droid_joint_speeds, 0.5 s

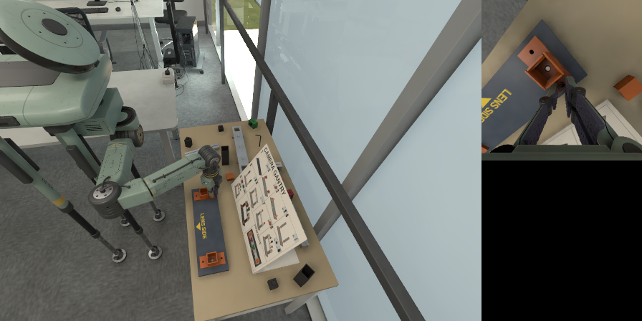R joints 93 97 -86 122 98 -90 69, 575 -209 42, 0 0 -100, 63 78 0, 12. Torso joints 621. Base. Camera 587 -794 939, 12 64 -76, 99 -14 4

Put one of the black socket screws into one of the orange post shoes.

[-0.01, -0.02, 0.01, 0.00, -0.01, -0.02, -0.48, 1.00, 0.000, 0.000, 0.000, 0.000]
